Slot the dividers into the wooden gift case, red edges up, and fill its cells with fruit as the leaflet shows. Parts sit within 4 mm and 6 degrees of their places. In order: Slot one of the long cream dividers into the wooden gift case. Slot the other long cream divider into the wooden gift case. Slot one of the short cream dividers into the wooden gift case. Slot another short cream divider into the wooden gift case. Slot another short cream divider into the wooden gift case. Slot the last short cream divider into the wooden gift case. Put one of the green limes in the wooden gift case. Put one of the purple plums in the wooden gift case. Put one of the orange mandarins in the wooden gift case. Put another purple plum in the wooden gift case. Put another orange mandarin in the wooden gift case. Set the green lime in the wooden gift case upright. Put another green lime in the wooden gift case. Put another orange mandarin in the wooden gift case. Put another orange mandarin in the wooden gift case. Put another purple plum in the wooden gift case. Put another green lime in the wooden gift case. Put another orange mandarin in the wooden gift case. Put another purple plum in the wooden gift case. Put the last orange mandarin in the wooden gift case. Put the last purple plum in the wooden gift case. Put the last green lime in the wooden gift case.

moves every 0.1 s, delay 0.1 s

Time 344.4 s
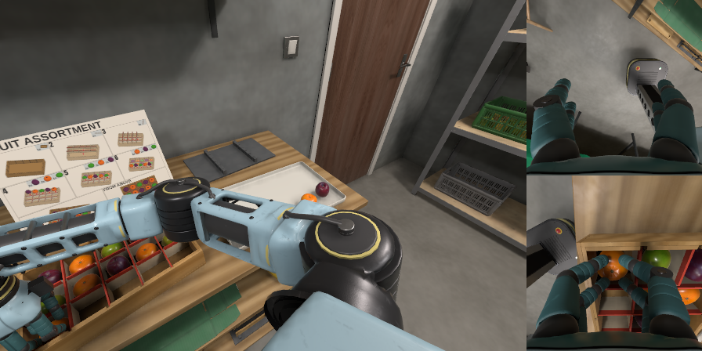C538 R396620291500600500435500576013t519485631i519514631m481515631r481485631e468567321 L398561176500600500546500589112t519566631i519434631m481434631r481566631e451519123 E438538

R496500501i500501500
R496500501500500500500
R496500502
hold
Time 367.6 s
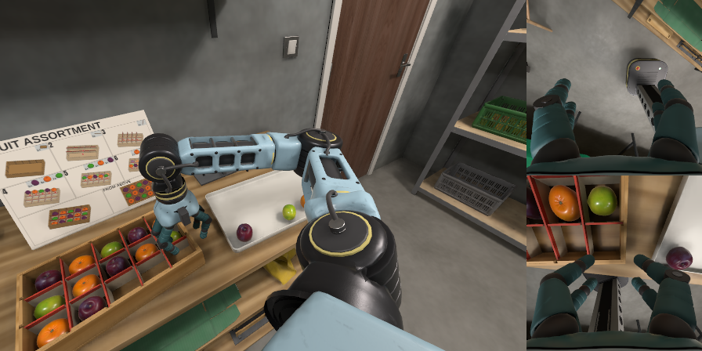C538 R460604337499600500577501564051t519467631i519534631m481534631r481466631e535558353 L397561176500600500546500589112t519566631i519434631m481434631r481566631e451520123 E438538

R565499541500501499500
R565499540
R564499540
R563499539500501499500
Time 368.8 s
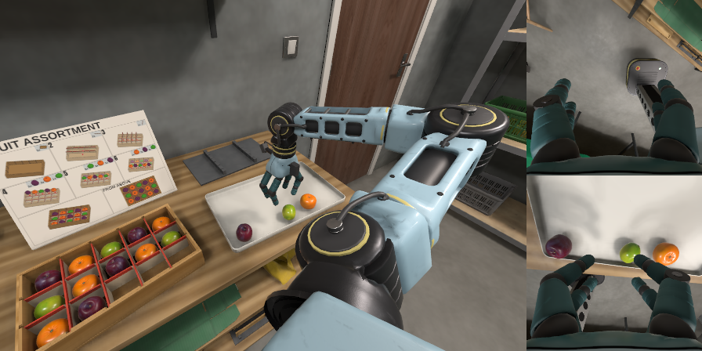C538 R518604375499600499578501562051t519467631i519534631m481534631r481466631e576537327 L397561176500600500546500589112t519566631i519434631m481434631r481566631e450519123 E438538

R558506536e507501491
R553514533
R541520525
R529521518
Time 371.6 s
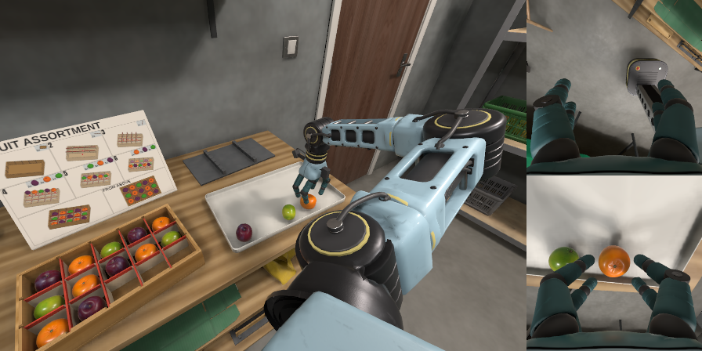C538 R538622389500600499579500561051t519467631i519534631m481534631r481466631e576539328 L397561176500600500546500589112t519566631i519434631m481434631r481566631e450519123 E438538

R501516499
hold
hold
Rt500505500i500495500m500495500r500505500
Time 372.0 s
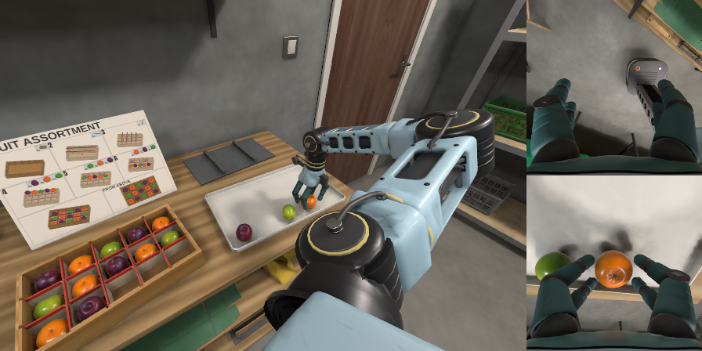C538 R538626389500600500579500561051t519467631i519534631m481534631r481466631e575540329 L397561176500600500546500589112t519566631i519434631m481434631r481566631e450519123 E438538

hold
Rt500505500i500495500m500495500r500505500
Rt500505500i500495500m500495500r500505500
Rt500505500i500495500m500495500r500505500
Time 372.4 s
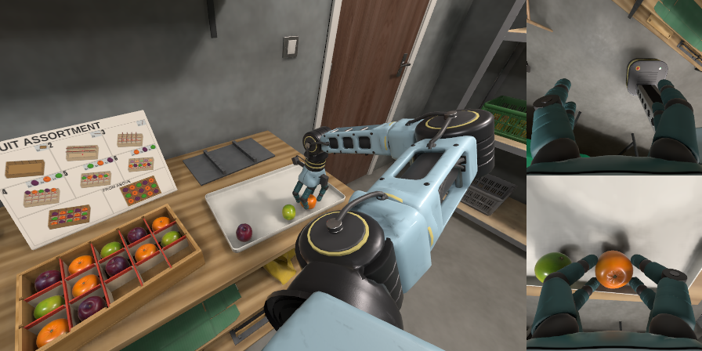C538 R538626389500600500579500561041t519472631i519529631m481529631r481471631e575540329 L397561176500600500546500589112t519566631i519434631m481434631r481566631e450519123 E438538

Rt499500500i500495500m500495500r500505500
Rt500501500i500498500m500499500r500501500
Rt500504499i500494499m500494499r500505499
Rt500509498i500489497m500489497r500511497
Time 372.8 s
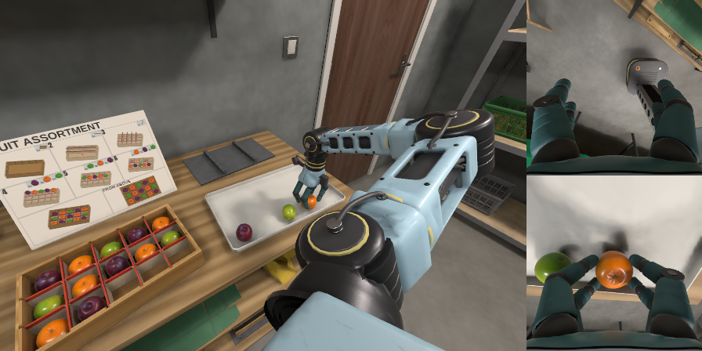C538 R538626389500600500579500561038t519473631i519527632m481528631r481473631e575540329 L397561176500600500546500589112t519566631i519434631m481434631r481566631e450519123 E438538

Rt500510497i500486496m500486496r500514496
hold
Rt500508498r500512497
hold
hold
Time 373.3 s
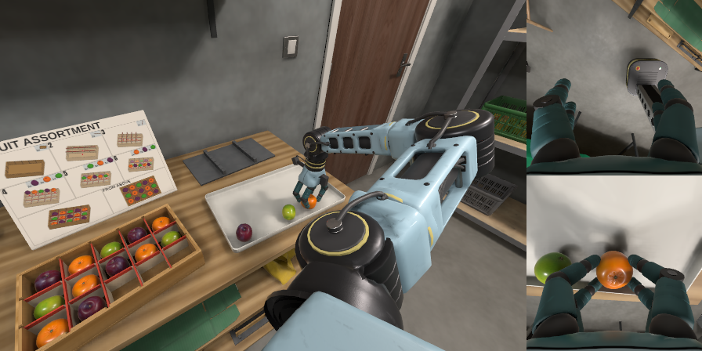C538 R538626389500600500579500561034t519475630i519526631m481526631r481475631e575540329 L397561176500600500546500589112t519566631i519434631m481434631r481566631e450519123 E438538

R500488499e503502497
R500476499
R500460499
R498451498
R488449492
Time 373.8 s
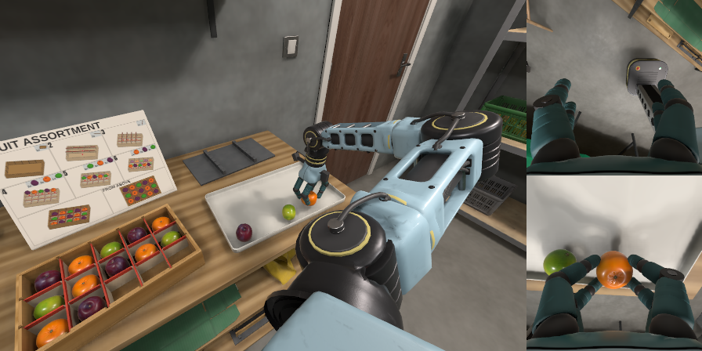C538 R538618389500600500579500561034t519475630i519526631m481526631r481475631e577539327 L397561176500600500546500589112t519566631i519434631m481434631r481566631e450519123 E438538

R475455484
R460469475499499500500e499496500
R448483468e496501506
R441493464
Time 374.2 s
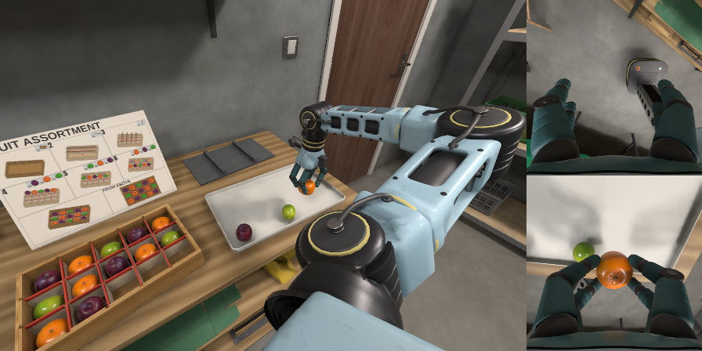C538 R530606384500600500579500561034t519475630i519526631m481526631r481475631e577537326 L397561176500600500546500589112t519566631i519434631m481434631r481566631e450519123 E438538

R438497462500499500500
R438499461
R437500461500498501500
R438500460
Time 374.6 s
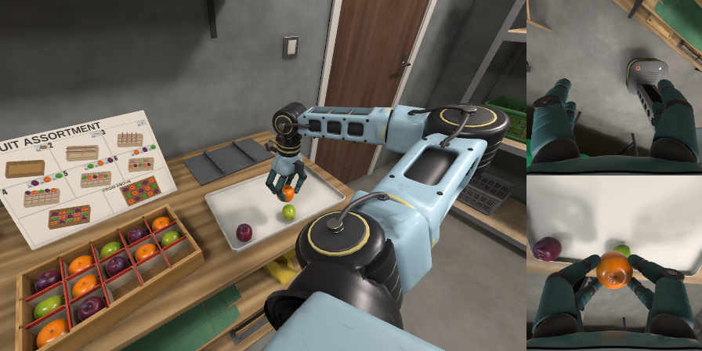C538 R512605373501600501578499562034t519475630i519526631m481526631r481475631e573538331 L397561176500600500546500589112t519566631i519434631m481434631r481566631e450519123 E438538

R438500461
R438500461
R438500461499499501500
R438500460
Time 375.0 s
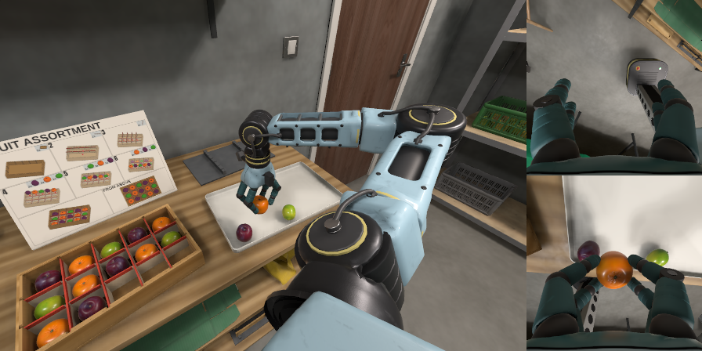C538 R492605361501600500578499563034t519475630i519526631m481526631r481475631e564543341 L397561176500600500546500589112t519566631i519434631m481434631r481566631e450519123 E438538

R438500460
R438500461500499501500
R438500461
R438500461500499501500
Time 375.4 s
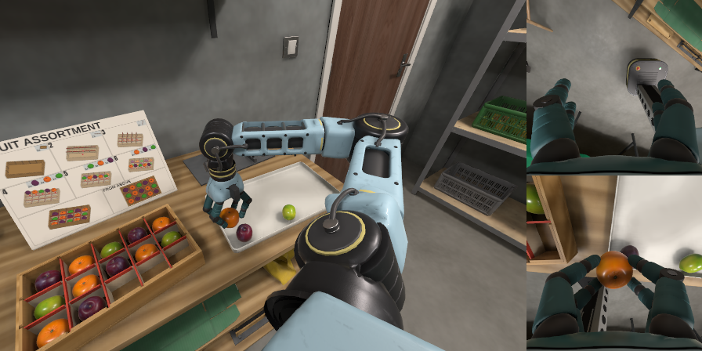C538 R473605349500600500577500564034t519475630i519526631m481526631r481475631e547553350 L397561176500600500546500589112t519566631i519434631m481434631r481566631e450519123 E438538

R438500460e430527514
R438500460500499501500e426524507
R439500461e426519501
R442502463501498500500
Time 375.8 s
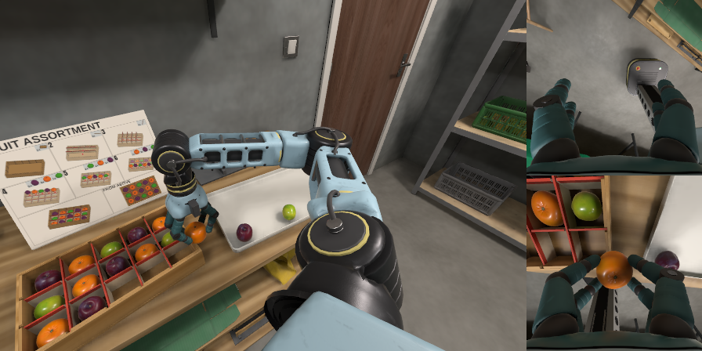C538 R454605337500600500576500565034t519475630i519525631m481526631r481475631e525561353 L397561176500600500546500589112t519566631i519434631m481434631r481566631e451519123 E438538

R447505466
R457508472
R468511479
R481509487
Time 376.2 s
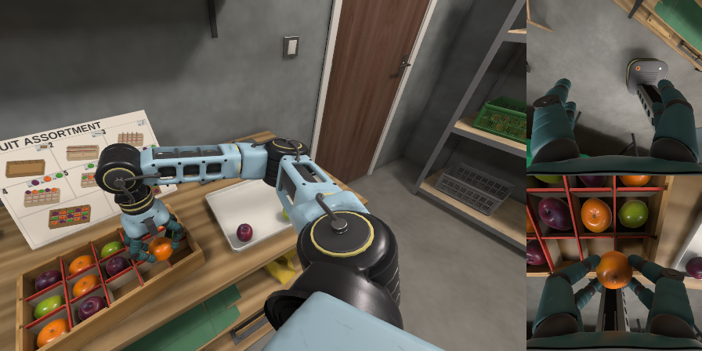C538 R438607327501600500576499566034t519475630i519525631m481526631r481475631e508565351 L398561176500600500546500589112t519566631i519434631m481434631r481566631e451520123 E438538

hold
hold
hold
hold
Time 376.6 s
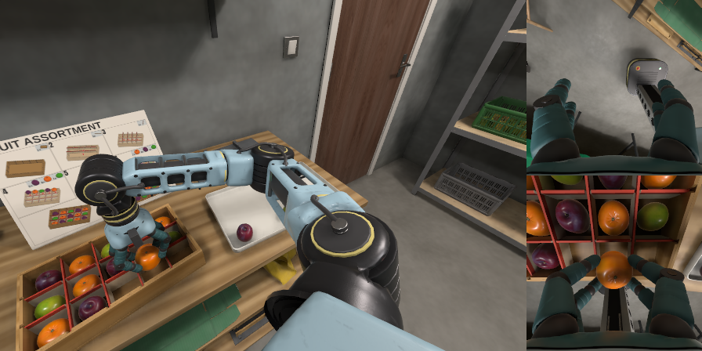C538 R434609324500600501575499566034t519475630i519525631m481526631r481475631e505566350 L398561176500600500546500589112t519566631i519434631m481434631r481566631e451520123 E438538

R501499500500500501500
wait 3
R501500500
hold
R502500501
R502500501
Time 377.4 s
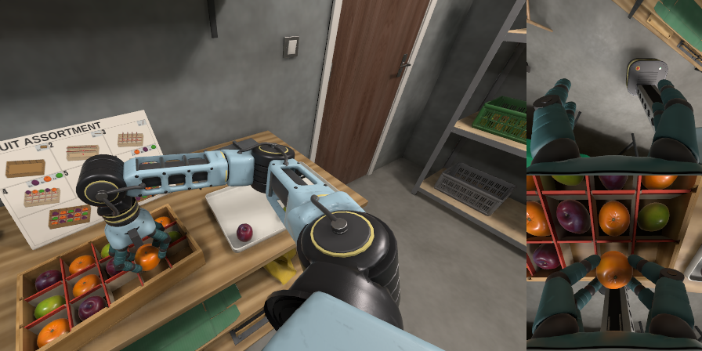C538 R434609324500600501575500566034t519475630i519525631m481526631r481475631e505566350 L398561176500600500546500589112t519566631i519434631m481434631r481566631e451520123 E438538

hold
hold
hold
R501510500499500500500
R501520499
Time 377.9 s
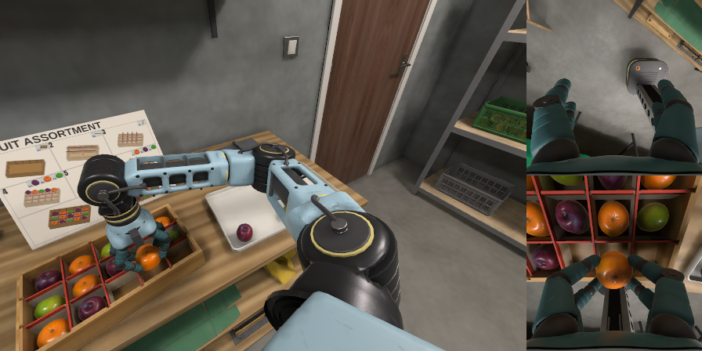C538 R434610325500600500575500566034t519475630i519525631m481526631r481475631e506566350 L398561176500600500546500589112t519566631i519434631m481434631r481566631e451520123 E438538

R501525499
R502523500t500505499i500491498m500490498r500509498
R501515500t500502499i500497499m500497499r500503499
Rt500499500i500501500m500501500r500499500
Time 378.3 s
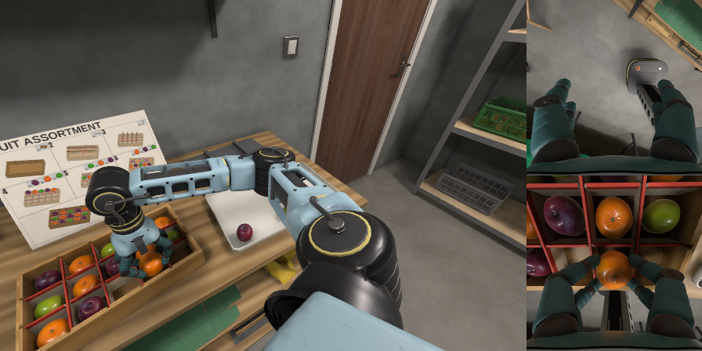C538 R434617324500600500575500566035t519474630i519526631m481526631r481475631e507569350 L398561176500600500546500589112t519566631i519434631m481434631r481566631e451520123 E438538

Rt500497500i500503500m500503500r500497500
hold
hold
Ri500501500r500498500
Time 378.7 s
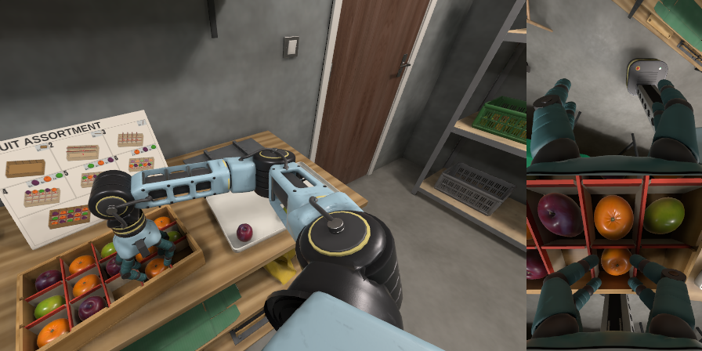C538 R434618324500600500575500566040t519472630i519528631m481529631r481472631e507569350 L398561176500600500546500589112t519566631i519434631m481434631r481566631e451520123 E438538

Ri500501500r500499500
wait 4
Rt500511500i500488500m500489500r500511500
hold
Rt500511500i500488500m500489500r500511500
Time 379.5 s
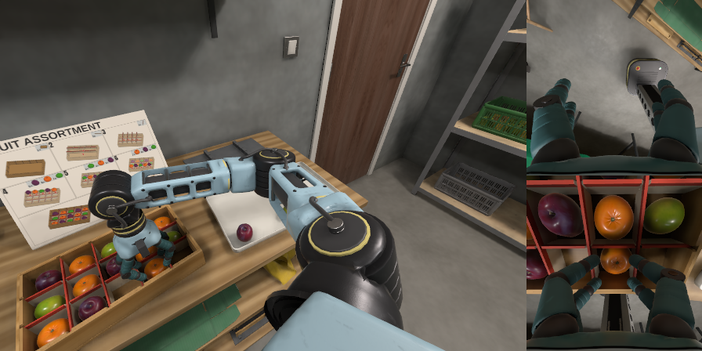C538 R434618324500600500575500566026t519479631i519522631m481522631r481478631e507569350 L398561176500600500546500589112t519566631i519434631m481434631r481566631e451520123 E438538

Rt500501500i500496499m500497499r500503499
Rt500504499i500492498m500492498r500508498
Rt499500500i500498500m500499500r500501500
Rt500504499i500494498m500494499r500505499
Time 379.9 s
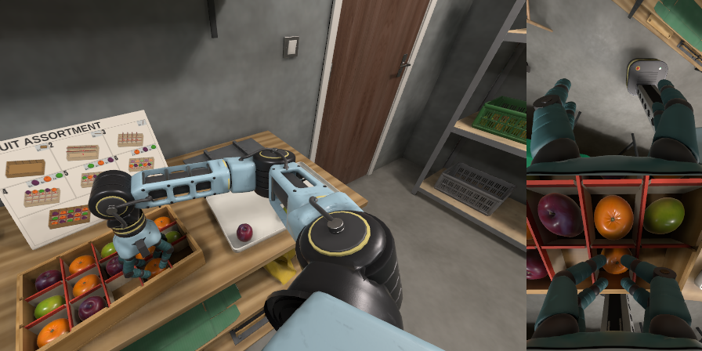C538 R434618324500600500575500566014t519484630i519514630m481515630r481485630e507569350 L398561176500600500546500589112t519566631i519434631m481434631r481566631e451520123 E438538

Rt500501501i500501501m500500501r500500501
Rt500501500i500497500m500498500r500502500
Rt500500501i500502501m500501501r500499501
R501500500t500502499i500497499m500497499r500503499
R501501500t500499501i500502501m500501501r500498501
Rt500500501i500502501r500499501
R500501501t500499501
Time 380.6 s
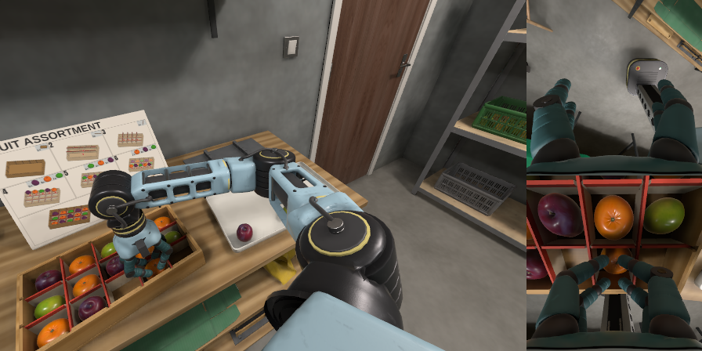C538 R434618324500600500575500566011t519485631i519513630m481514630r481486630e507569350 L398561176500600500546500589112t519566631i519434631m481434631r481566631e451520123 E438538

R500501501
Ri500501500
R500501500
hold
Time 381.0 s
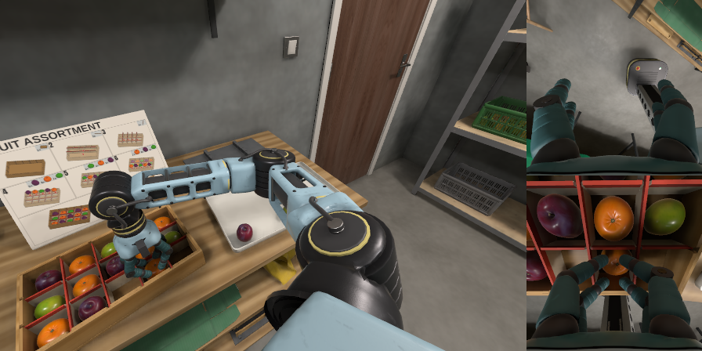C538 R434618325500600500575500566014t519485631i519515631m481515631r481485631e506569350 L398561176500600500546500589112t519566631i519434631m481434631r481566631e451520123 E438538

R501501500
R501501500
R501502500
R501504500
R501504499
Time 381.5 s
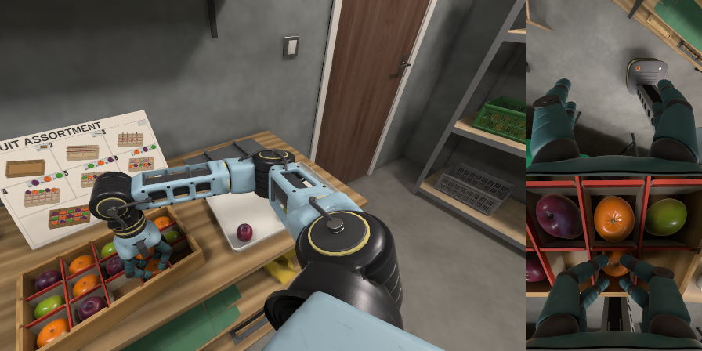C538 R434619325500600500575500566014t519485631i519515631m481515631r481485631e506569349 L398561176500600500546500589112t519566631i519434631m481434631r481566631e451520123 E438538

R501503498
R501501497
R501500495
R501500495
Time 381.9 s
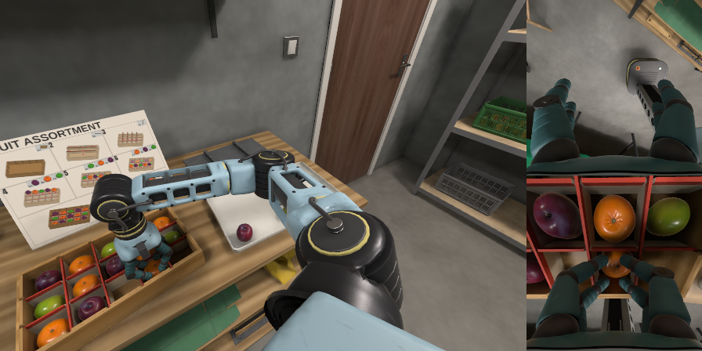C538 R434620324500600500576500566014t519485631i519515631m481515631r481485631e506570349 L398561176500600500546500589112t519566631i519434631m481434631r481566631e451520123 E438538

R501500494
R501500495
hold
hold
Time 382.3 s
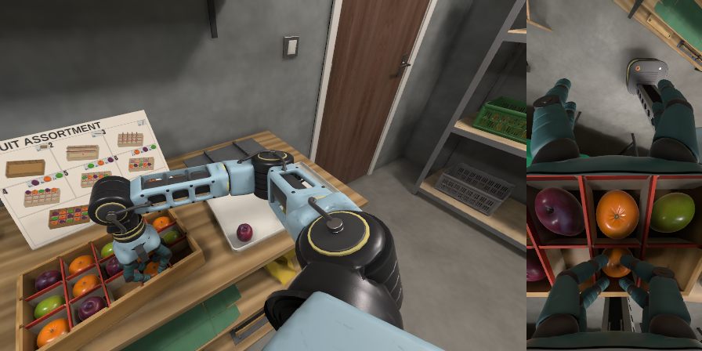C538 R434620323500600500575500566014t519485631i519515631m481515631r481485631e506570349 L398561176500600500546500589112t519566631i519434631m481434631r481566631e451520123 E438538

hold
hold
R502496501t500492500i500508500m500508500r500492500
R502493502i500510500
R502489504
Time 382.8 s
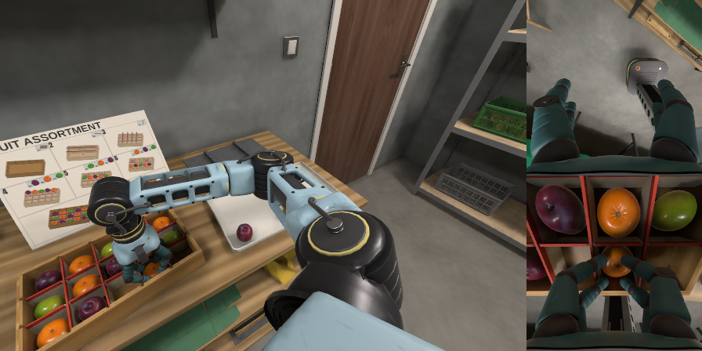C538 R434619323500600500575500566025t519479631i519520631m481520631r481480631e506570349 L398561176500600500546500589112t519566631i519434631m481434631r481566631e451520123 E438538

R502489506i500503500
R502491505
Ri500499500
hold
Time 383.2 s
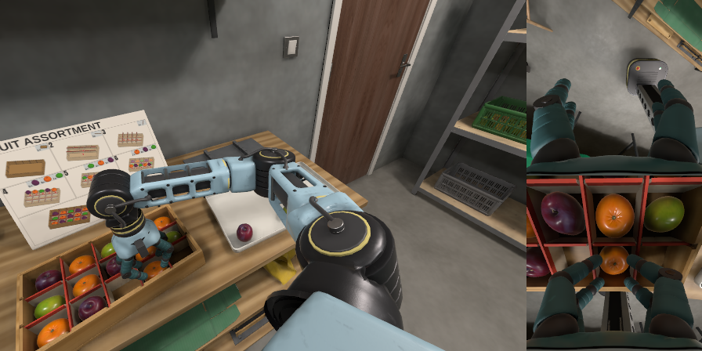C538 R434616324500600500575500566031t519477631i519524631m481523631r481477631e506569350 L398561176500600500546500589112t519566631i519434631m481434631r481566631e451520123 E438538

hold
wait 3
R501488500t500493500i500507500m500507500r500493500
R502476501
R507467504500503500500
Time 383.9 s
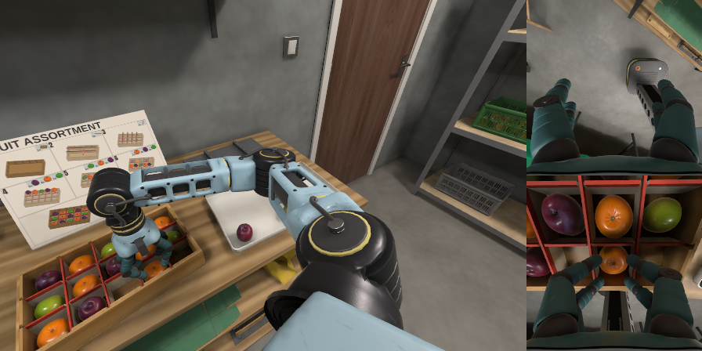C538 R435614324500600500575500566039t519472631i519528631m481527631r481473631e506568350 L398561176500600500546500589112t519566631i519434631m481434631r481566631e451520123 E438538

R514466508500506500500
R527473515500512499500i500501500
R538482521500517499500
R548490527500521499500
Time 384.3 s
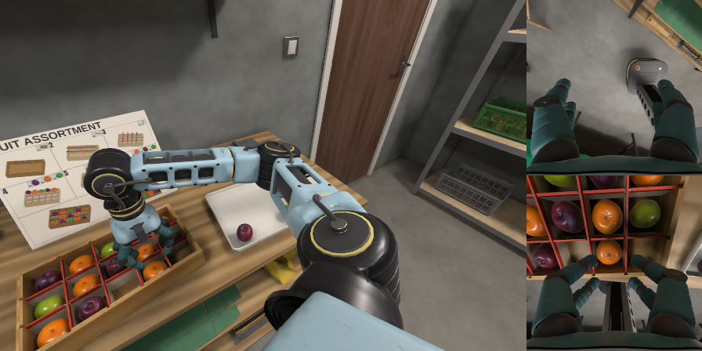C538 R439605327500600500580500560044t519470631i519530631m481530631r481470631e512564352 L398561176500600500546500589112t519566631i519434631m481434631r481566631e451520123 E438538

R552494529500523500500
R555496530500524499500
R555496531500525499500
R555496531500525499500
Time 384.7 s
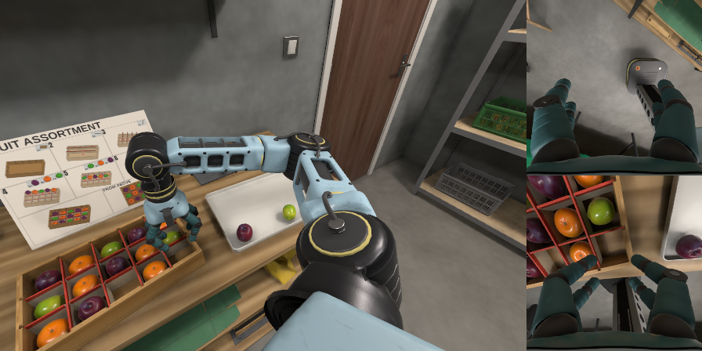C538 R454603336499600500592501539044t519470631i519530631m481530631r481470631e531559353 L397561176500600500546500589112t519566631i519434631m481434631r481566631e451520123 E438538

R555496531500525499500
R555497530500525499500
R554499530500524499500
R550505527500520499500
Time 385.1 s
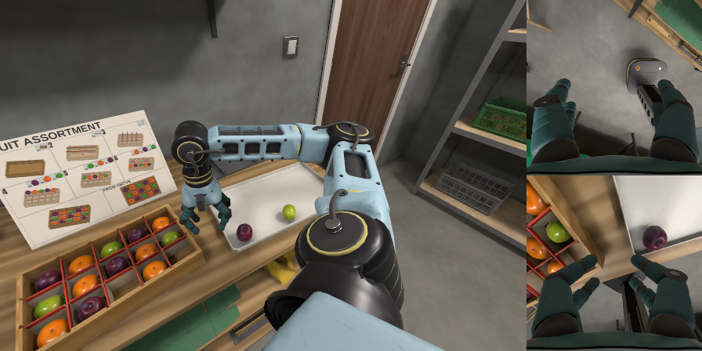C538 R471602346500600500599500513044t519470631i519530631m481530631r481470631e549551349 L397561176500600500546500589112t519566631i519434631m481434631r481566631e451520123 E438538

R545512524500516499500
R535517519
R526519514
R516514508501502500500
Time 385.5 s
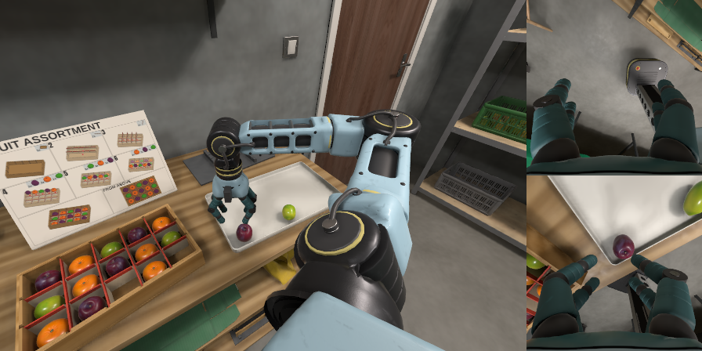C538 R484606353500600500600500497044t519470631i519530631m481530631r481470631e560545344 L397561176500600500546500589112t519566631i519434631m481434631r481566631e450520123 E438538

hold
hold
hold
hold
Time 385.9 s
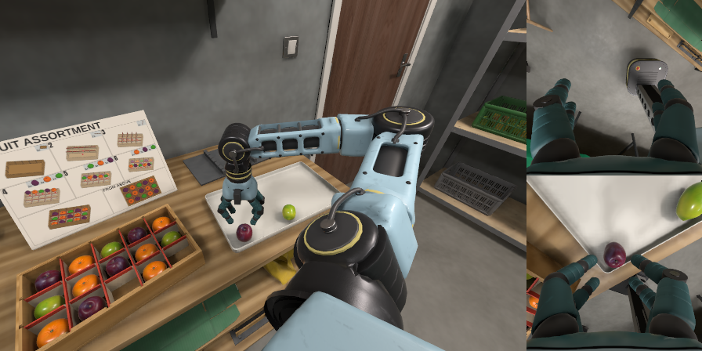C538 R486609355500600500600500496044t519470631i519530631m481530631r481470631e561544343 L397561176500600500546500589112t519566631i519434631m481434631r481566631e450520123 E438538

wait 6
R500499499
hold
hold
hold
R501511499500502500500
R502523499499504500500
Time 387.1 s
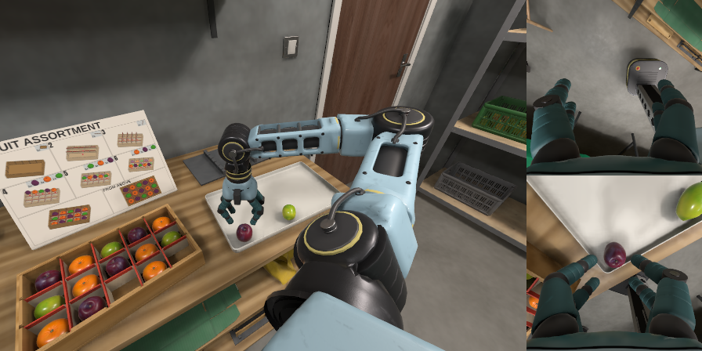C538 R486609355500600500600500495044t519470631i519530631m481530631r481470631e561544343 L397561176500600500546500589112t519566631i519434631m481434631r481566631e450520123 E438538

R502533499499505500500
R502536499
R502532499500503501500
R501526498
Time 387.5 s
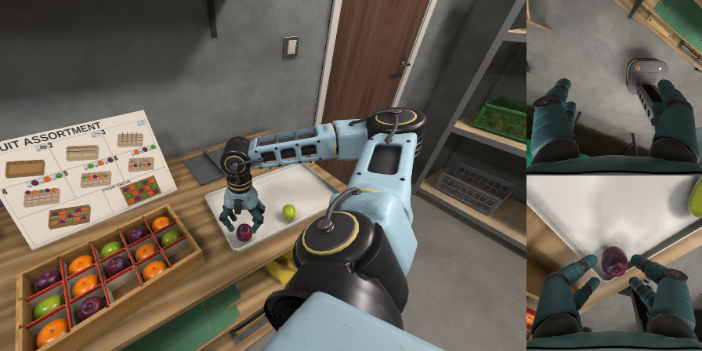C538 R487620355501600499600499491044t519470631i519530631m481530631r481470631e559545344 L397561176500600500546500589112t519566631i519434631m481434631r481566631e450520123 E438538

R501516499
hold
R501503500
Rt500505500i500495500m500495500r500505500
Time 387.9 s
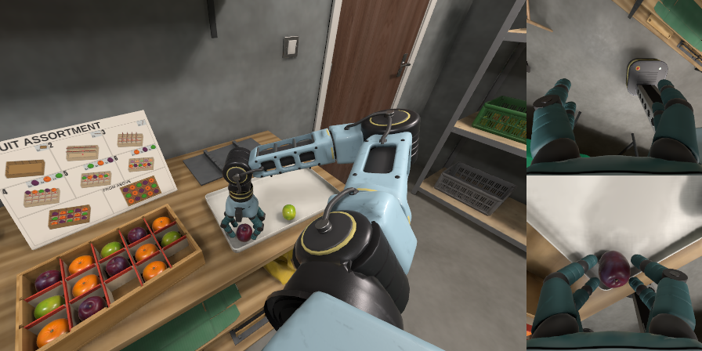C538 R487624355500600499600500490044t519470631i519530631m481530631r481470631e559546344 L397561176500600500546500589112t519566631i519434631m481434631r481566631e450520123 E438538

hold
Rt500506500i500495500m500495500r500505500
Rt500506500i500495500m500494500r500505500
Rt500506500i500495500m500494500r500506500
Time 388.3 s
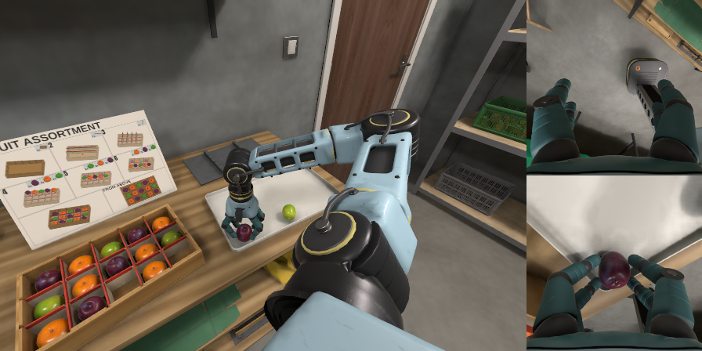C538 R487624355500600499600500490032t519476631i519525631m481525631r481475631e559546344 L397561176500600500546500589112t519566631i519434631m481434631r481566631e450520123 E438538

Rt500506500i500495500m500499500r500501500
Rt500500499i500495500
Rt500503499i500497499m500495499r500504499
Rt500506498i500493498m500489497r500510497
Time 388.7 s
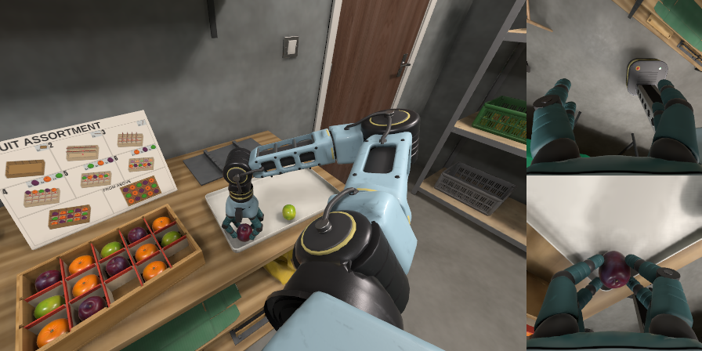C538 R487624355500600499600500490027t519478631i519521631m481524632r481476631e559546344 L397561176500600500546500589112t519566631i519434631m481434631r481566631e450520123 E438538

Rt500508498i500491497m500487497r500512497
hold
Ri500491497
hold
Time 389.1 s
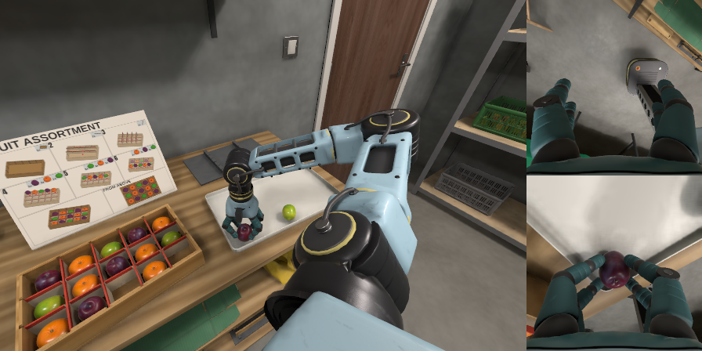C538 R487624355500600499600500490024t519481631i519520631m481522631r481478631e559546344 L397561176500600500546500589112t519566631i519434631m481434631r481566631e450520123 E438538

Rm500489496r500510497
Rr500511497
Rt500506498i500491497m500489496
Rt500507498
R501497499m500488497r500512497
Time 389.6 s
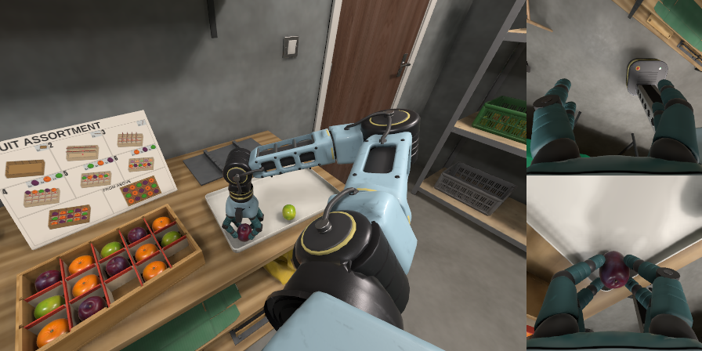C538 R487624355500600499600500490023t519481631i519520630m481522631r481478631e559546344 L397561176500600500546500589112t519566631i519434631m481434631r481566631e450520123 E438538

R501487499i500491497r500512496e503501498
R501475499i500490497m500488496e506500496
R500460499m500487496r500512496
R498450498t499507498i500489497m500486496r500513496
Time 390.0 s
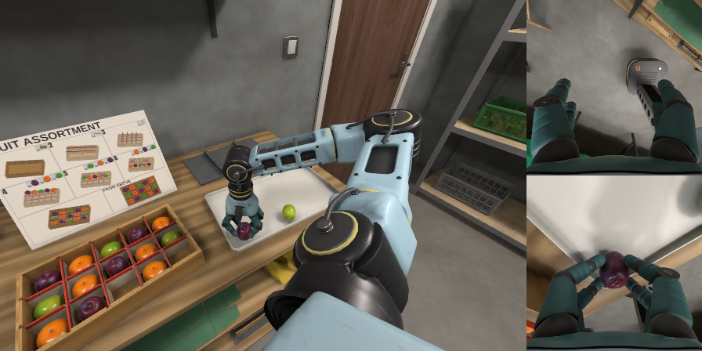C538 R487620355500600500599500490022t519481631i519520630m481522631r481478631e560545343 L397561176500600500546500589112t519566631i519434631m481434631r481566631e450519123 E438538

R491451495500504500500
R483458491500509500500
R474472487500516500500
R467484484500521499500
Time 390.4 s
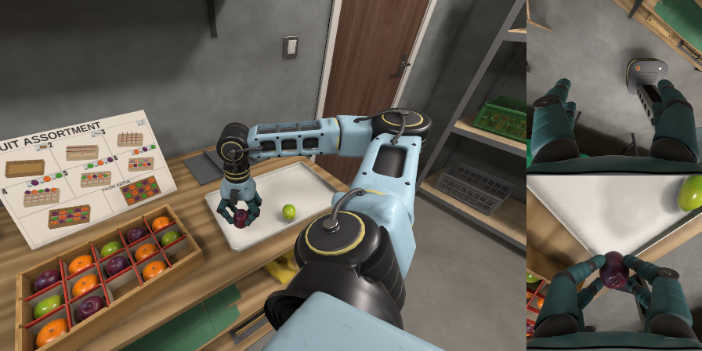C538 R483605353499600500599501485022t519481631i519519631m481522631r481479631e558546345 L397560176500600500546500589112t519566631i519434631m481434631r481566631e450519123 E438538

R462493481500524499500
R460498480500526500500
R458500479500526500500
R458500478500526501500
